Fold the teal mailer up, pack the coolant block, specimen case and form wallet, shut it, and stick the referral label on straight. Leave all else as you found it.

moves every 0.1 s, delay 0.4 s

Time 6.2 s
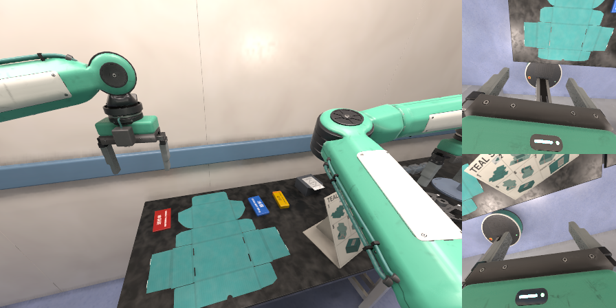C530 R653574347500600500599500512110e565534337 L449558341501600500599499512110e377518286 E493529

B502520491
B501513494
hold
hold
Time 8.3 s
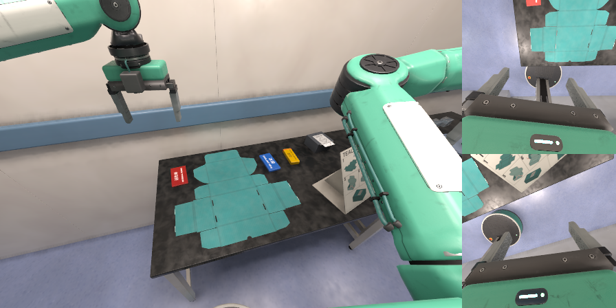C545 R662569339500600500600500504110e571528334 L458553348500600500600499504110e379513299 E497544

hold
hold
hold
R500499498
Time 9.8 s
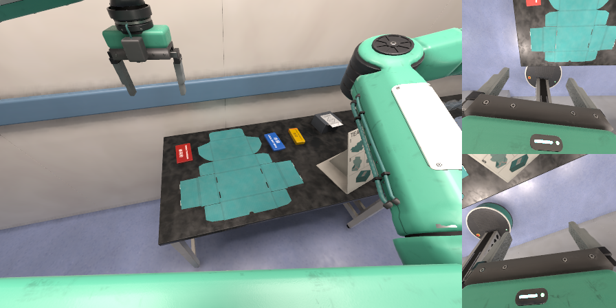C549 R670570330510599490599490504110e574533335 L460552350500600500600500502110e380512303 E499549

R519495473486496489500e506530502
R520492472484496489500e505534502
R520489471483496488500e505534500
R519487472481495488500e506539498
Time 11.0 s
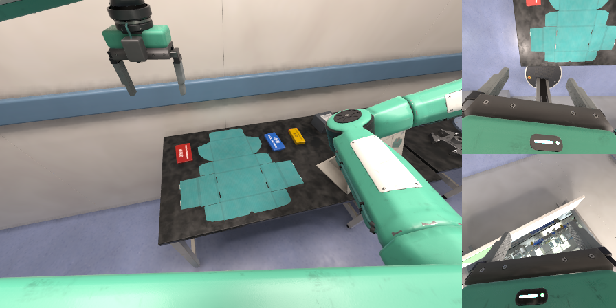C549 R693557299557554438582462543110e581572335 L460552350501600500600499502110e380512303 E499549

R490457510466494488500e509547475
R485458519464495488500e509547472
R479462527463496488500e510546469
R473467536463497487500e511545465
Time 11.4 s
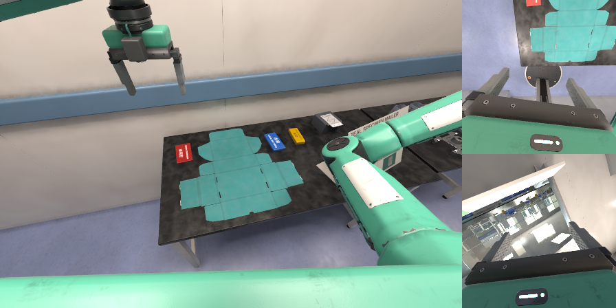C549 R694541296569514429572472564110e585590329 L460551350500600500600499502110e380512303 E499549

R467473544462497487500e511543462
R461480550460498487500e511541459
R456490556460499486500e512539456
R451501563459498484500e514535452
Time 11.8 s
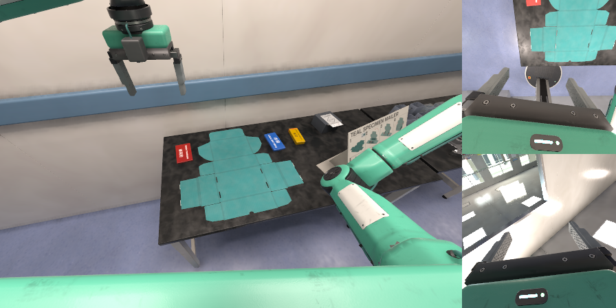C549 R687524306572466440564499577110e588609318 L460552350500600500600500502110e380512303 E499549

R448515576456494482500e517532449
R446533593452488481500e523526447
R445558605449482482500e528519447
R444584605447478483500e531512448
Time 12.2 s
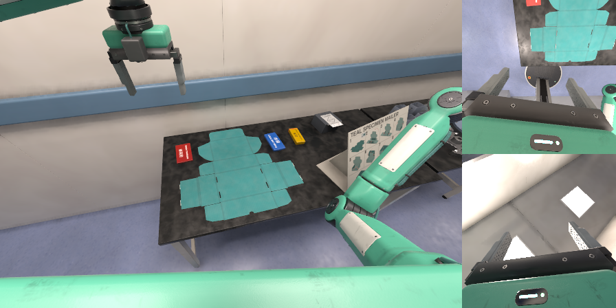C549 R670518329563427474565531569110e593626302 L460552350501600500600499502110e380512303 E499549

R443608591446477484500e532506451
R438628573446475485500
R428635551449473485500
R413627532454471484500e522494478
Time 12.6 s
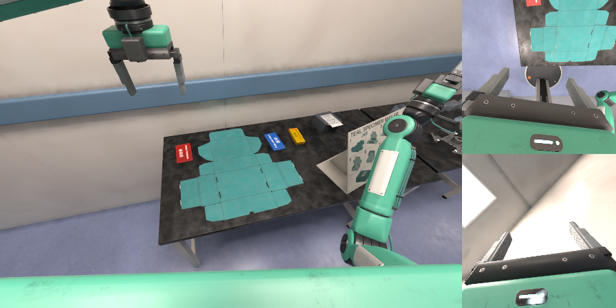C549 R648536370539418542565557550110e600638280 L460552350501600500600499502110e380512304 E499549

R396600517461468480500e513493499
R381574507469463476500e510490517
R381564501479461474500e515485525
R398548496491459469500e517480530
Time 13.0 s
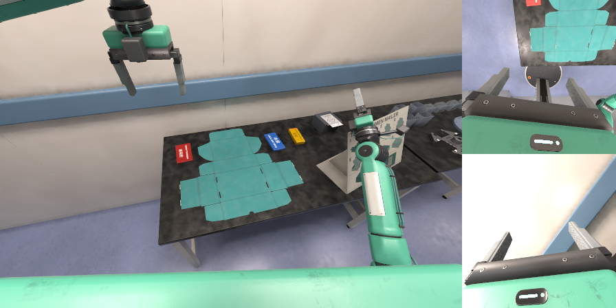C549 R619590400499469595567571524110e612639261 L460552350500600500600500502110e380512304 E499549

R422528485499459467500e513478533
R434505468501459468500e509476534
R446500455502460465500e508474534
R460503450501461464500e509470534
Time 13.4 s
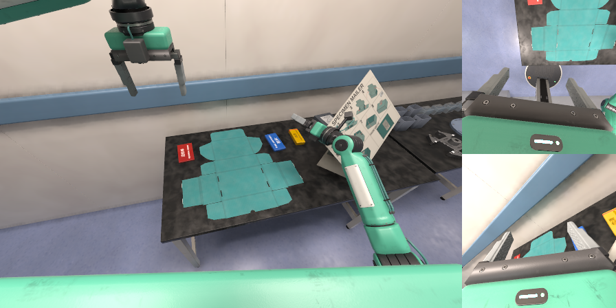C549 R574612402452523585581549532109e619635270 L461552352501600501600499502110e383512307 E499549

R474508454498464465500e509467535
R484509464494472471500e509464534
R487506474491484481500e509463531
R487503481490496489500e510463526
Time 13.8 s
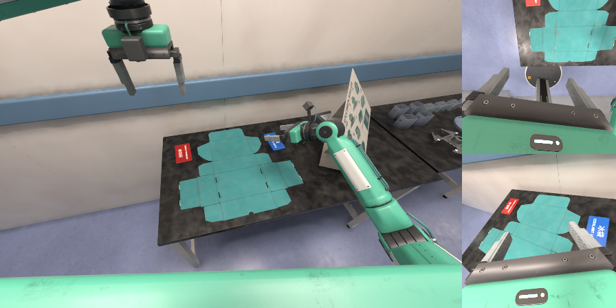C549 R546619387433556550564509576110e622625281 L460551350500600500600500502110e380512304 E499549

R488503484490504493500e509465522
R491505485490508494500e508466518
R497508487490509494500e508468515
R502510488490510494500e508469513
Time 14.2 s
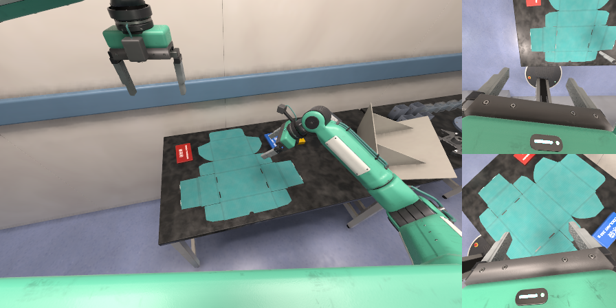C549 R539624373447582522537499593110e627611293 L460552350500600500600500502110e380512303 E499549

R507511488491511494500e508470510
R511511488491511494500e508471507
R514511488492512494500e507472506
R516510489492512494500e506474505
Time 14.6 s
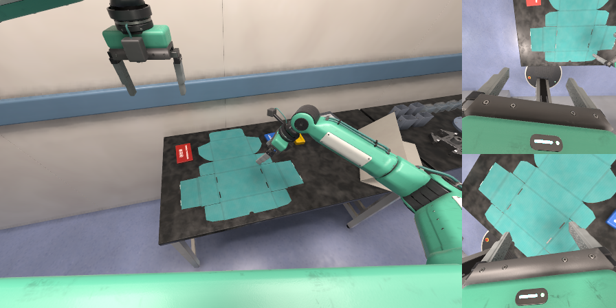C549 R536627367457589515548508587110e632596301 L460552350501600500600499502110e381512304 E499549

R518510490492512493500e506475504
R519510490493513494500e506476502
R520510490494513494500e507477500
R521509490494512494500e505481500
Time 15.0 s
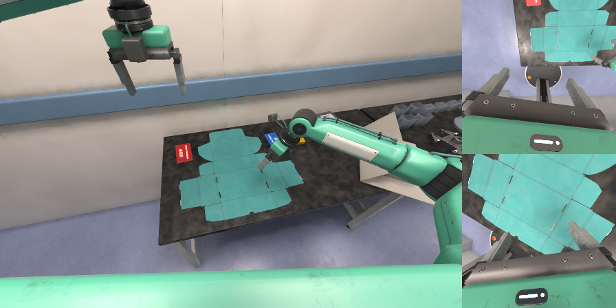C549 R541632362468594510564514576110e636583303 L460552350500600500600500502110e380512303 E499549

R520507491495512495500e505483499
R520507492495512495500e506483498
R520506492496511496500e503485499
R519505492496510496500e504486498
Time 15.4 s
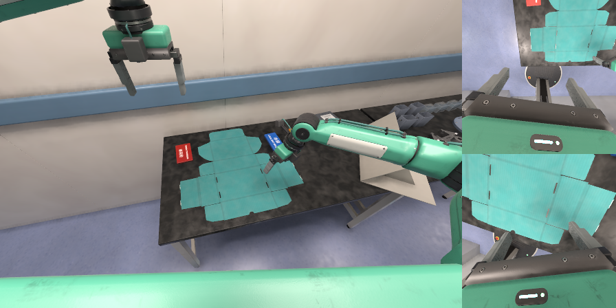C549 R550637358477597505578515561110e639573304 L460552350500600500600500502110e380512303 E499549

R517504492497510496500e502488499
R515504493497509496500e502490499
R514503494497508497500e502490499
R513503495498507498500e502490499
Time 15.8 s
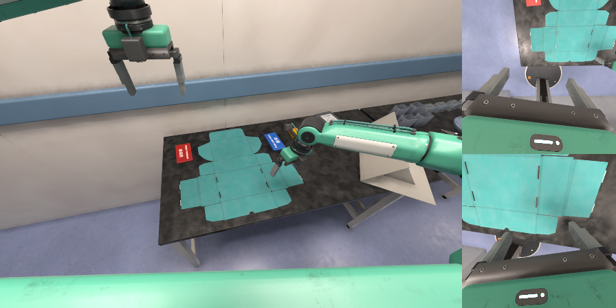C549 R559641355484599502588513545110e641565302 L460552350501600500600499502110e380512303 E499549

R511502495498506498500e501494499
R509501495498505498500e501496499
R506500496499504498500e501494500
R504501497500503499500
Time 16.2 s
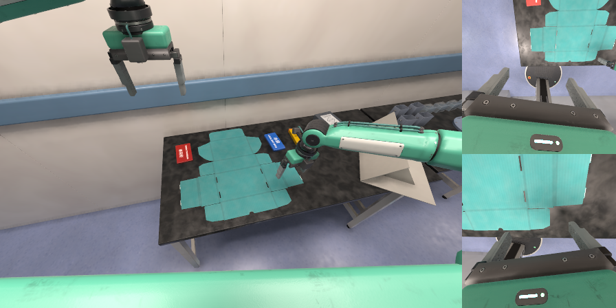C549 R565642353489599499594511533110e643560301 L460552350500600500600500502110e380511303 E499549

R502499499
hold
hold
hold
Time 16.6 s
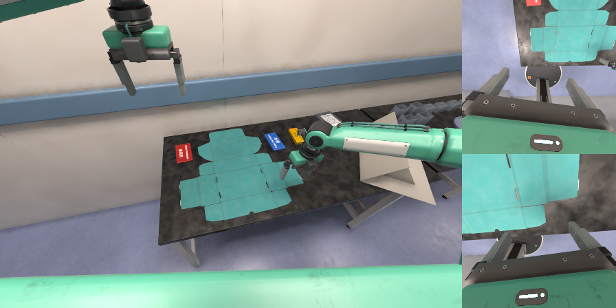C549 R569643351491600498596509526110e644557300 L460551350500600500600500502110e380511304 E499549

hold
R499499498
R499498498
R499498498
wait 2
R500499499500500500460 L500508497500499500460
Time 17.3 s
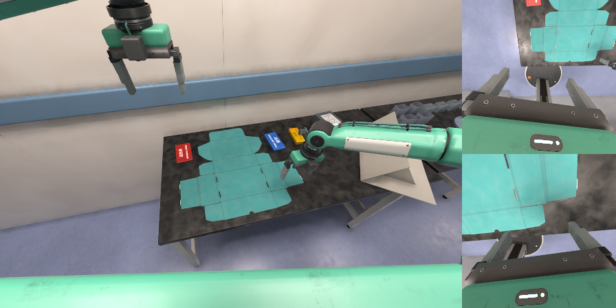C549 R569643351491600498596509525110e645557300 L460551350500600500600500502110e380511303 E499549

R500499499500500500460 L502519494500499500460
R499499499500500500460 L504535490500498499460
R499499499500500500463 L505548488501497498463e493517504
L506557486500496498500e493520505
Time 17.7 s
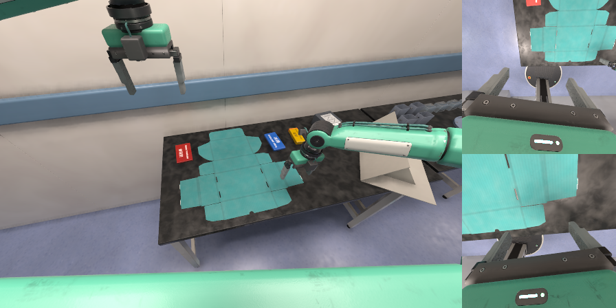C549 R569643351491600498596509525110e645557300 L460551350501600500600499502110e380511303 E499549

L506560484500496498500e495523507
L507561484500496498500e496525508
L507560485501496498500
L507560485501496499500
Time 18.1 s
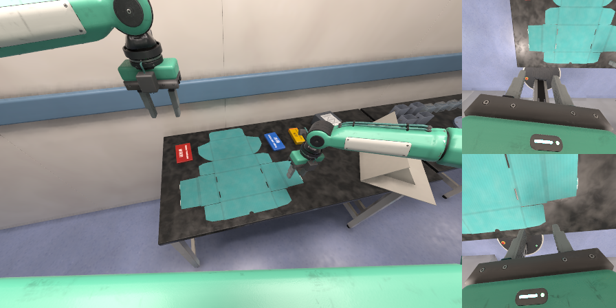C549 R569643351491600498596509525050e645557300 L462569346502600501600498506050e378517304 E499549

L507560484500496499500
L507560484500496498500e504528511
L507560485500496498500e506527511
L507560485501496498500e507532511
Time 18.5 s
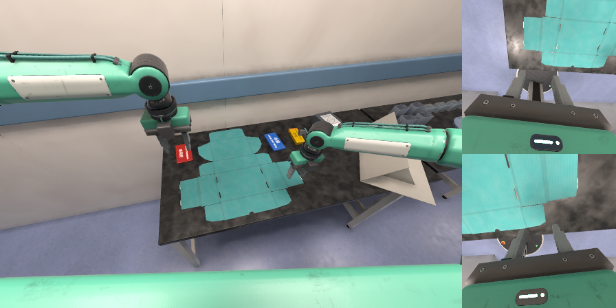C549 R569643351491600498596509525050e644557300 L465596340504600501599496512050e376527307 E499549

R499502499 L507560485501496498500e509536511
R495514500 L507559486500496498500e508535510
R491528500499500499500 L507558487500496498500
R490537500 L506555491501497499500
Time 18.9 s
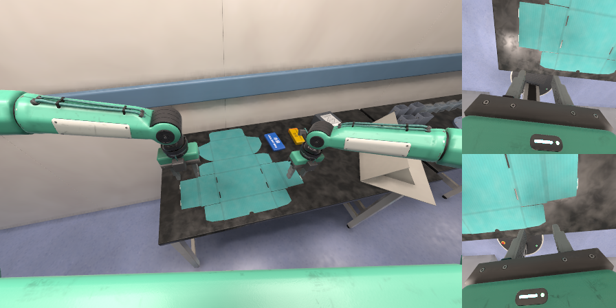C549 R569643351491600498596509525050e644557300 L468622334506600501598494518050e378539312 E499549

R492540499 L506551494501498499500e512532507
R494538498 L506545497e514526507
R495534497 L506540498
R496524497 L504529500
